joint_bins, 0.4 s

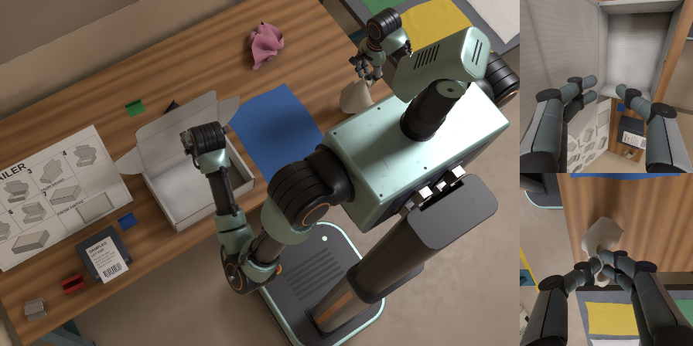R joints 0 13 111 14 -110 2, 405 -293 1013, -1 0 -100, 100 4 -1, 0, tips 0 -16 144, 12 -1 145, -12 0 146. L joints -10 20 129 17 -97 12, 418 288 1073, 34 0 -94, -94 1 -34, 24, tips 0 21 146, 12 -20 147, -12 -20 147. Torso joints 931. Base. Camera -160 546 2476, 28 -25 -93, -54 -84 6

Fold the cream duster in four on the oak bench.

127 127 128 126 128 133 0 128 128 128 128 128 128 128 128 128 128 128 128 128 128 128 49 128 128 128 128 128 128 128 128 128 128 128 128 128
